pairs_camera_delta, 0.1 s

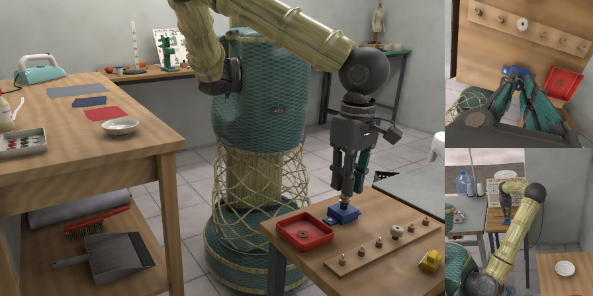R 261 73 697, 1 93 38, -88 19 -44, 16. Base. Camera 420, -1 -93 -38

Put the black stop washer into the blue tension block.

position x=+0 y=+2 z=+1 grip=+14 | base forward=+0 left=+0 turn_left=+0.0
